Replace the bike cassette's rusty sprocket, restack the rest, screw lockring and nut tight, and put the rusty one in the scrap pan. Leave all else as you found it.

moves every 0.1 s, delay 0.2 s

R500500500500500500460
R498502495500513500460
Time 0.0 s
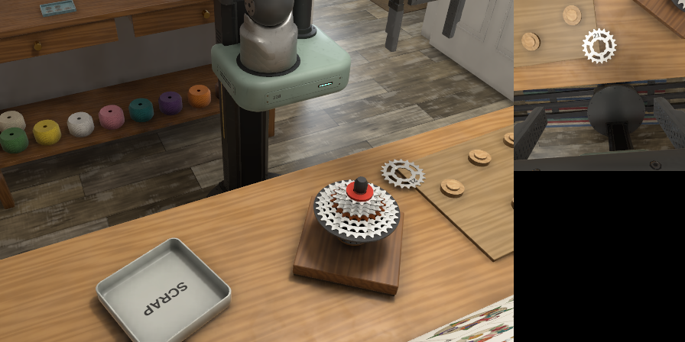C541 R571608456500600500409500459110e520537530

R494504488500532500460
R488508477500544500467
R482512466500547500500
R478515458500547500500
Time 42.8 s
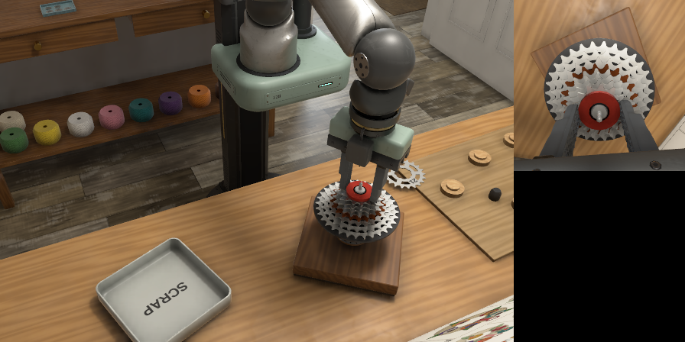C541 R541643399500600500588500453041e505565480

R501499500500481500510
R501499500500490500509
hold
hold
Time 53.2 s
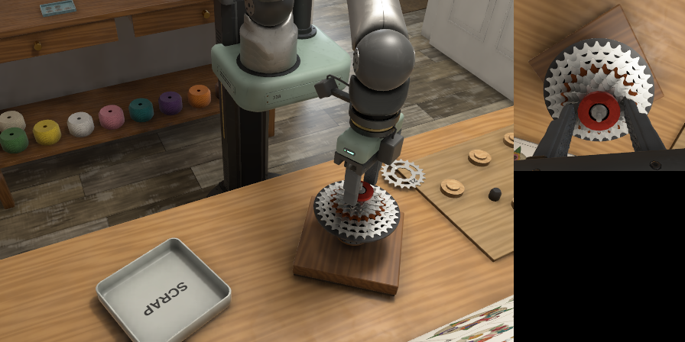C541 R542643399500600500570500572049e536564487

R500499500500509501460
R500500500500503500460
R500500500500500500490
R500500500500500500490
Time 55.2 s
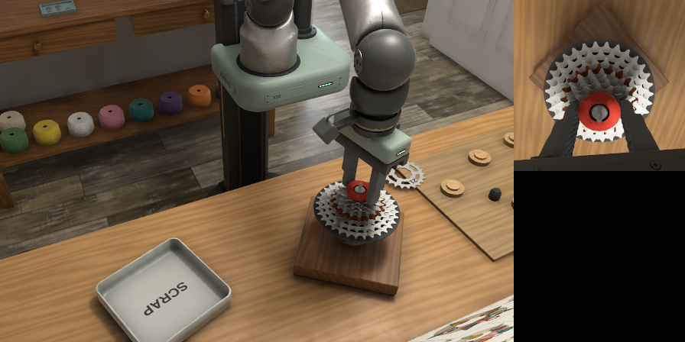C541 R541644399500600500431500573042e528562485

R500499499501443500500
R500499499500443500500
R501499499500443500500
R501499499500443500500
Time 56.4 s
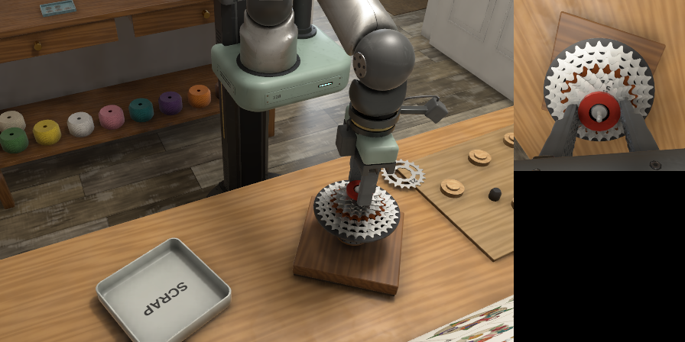C541 R541643399500600500523500403042e511563481

R501499500501444500500
R501499500501451500500
R501499500500459500500
R501499500500470500500
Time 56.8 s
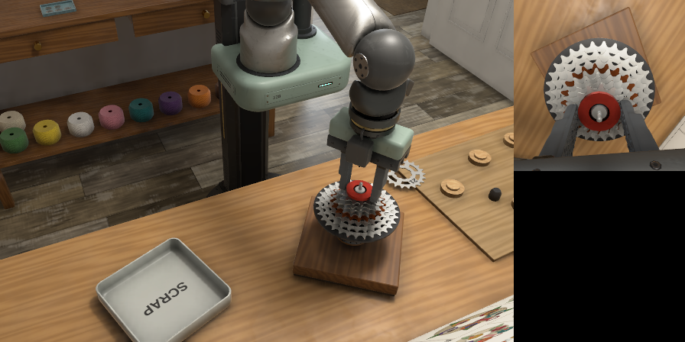C541 R541643399500600500588500453042e505565479

R501499500500481500510
R501499500500491500508
hold
hold
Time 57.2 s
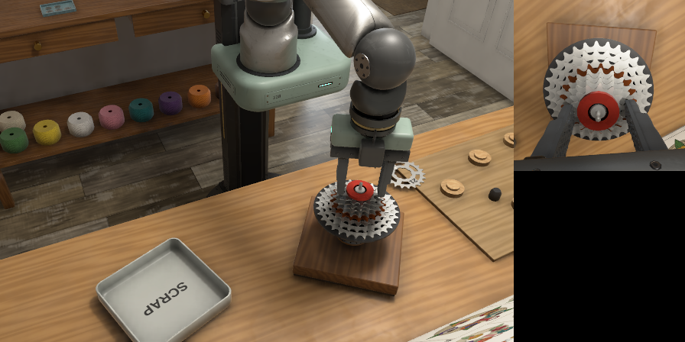C541 R542643399500600500600500491051e503566478

hold
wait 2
R500500500500524500500
R500500500500548500500
R500500500500556500500
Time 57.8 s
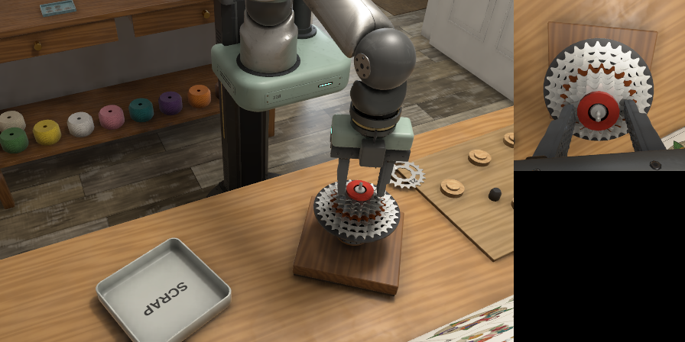C541 R542643399500600500599500487050e503566478

R500500500500557500500
R500500500500557500500
R500500501500557500500
R500500500500557500500
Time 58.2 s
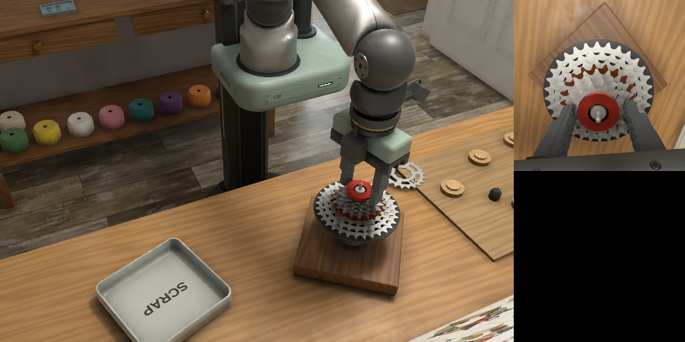C541 R542643399500600500555500417050e508564480

R500500500500557500500
R500500500500556500500e509498503
R500500500500556500500
R499500500500557500500
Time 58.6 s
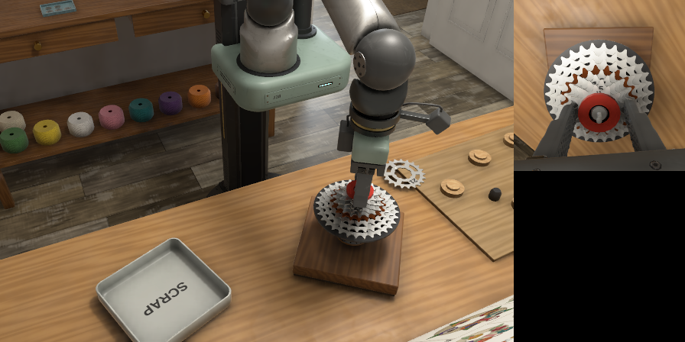C541 R542643399500600500471500404050e513563482

R500500500500557500500
R500500500500557500500
R500500500500557500500
R500500500500557500500
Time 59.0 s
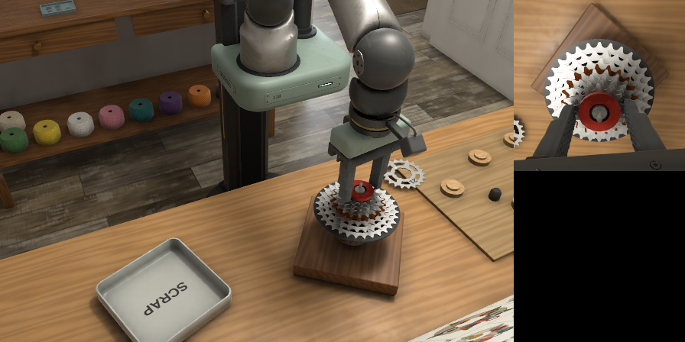C541 R541643399500600500413500450050e518562483

R500500500500557500500
R501500500500557500500
R500500501500556500500
R500501500500557500500
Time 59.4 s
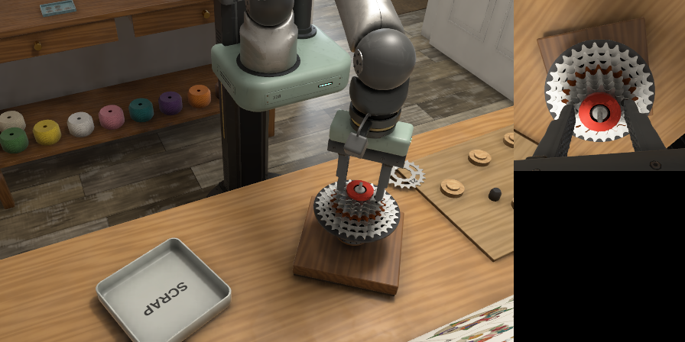C541 R541643399500600500411500545050e524562485

R500500500500557500500
R500500500500556500500
R500500500500557500500
R500500500500557500500
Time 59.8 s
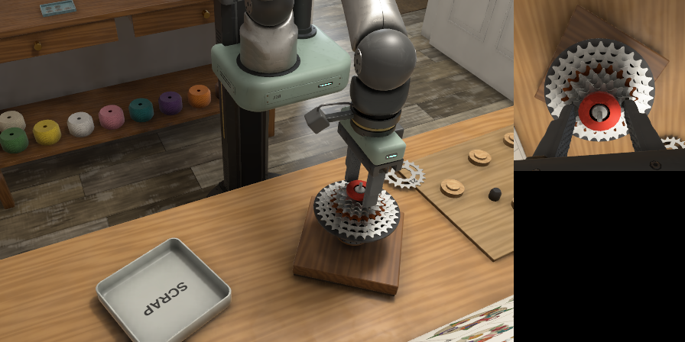C541 R542643399500600500477500597050e530563486

R500500500500555500500
R500500500500549500500
R500500500500541500500
R500500500499530500500
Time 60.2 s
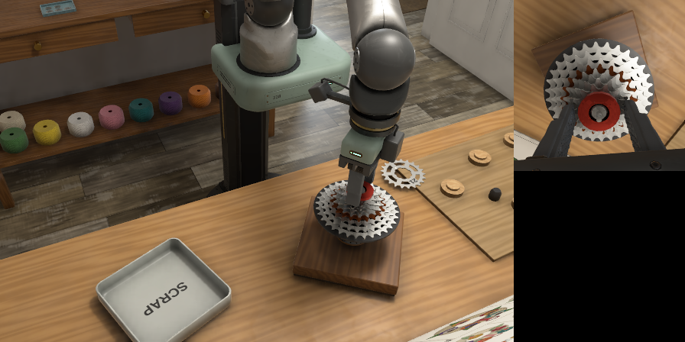C541 R541643399500600501557500582050e535564486

R500500500500519500460
R500500500500509500460
R500500500500502500460
R500500500500500500490
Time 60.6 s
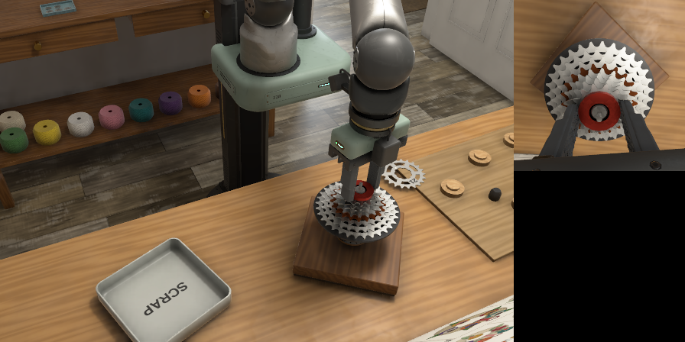C541 R541643399500600500585500553041e538565487

R500500500500500500490
R500500500500500500490
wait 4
R500500500500476500500
R500500500500451500500
R500500500500443500500
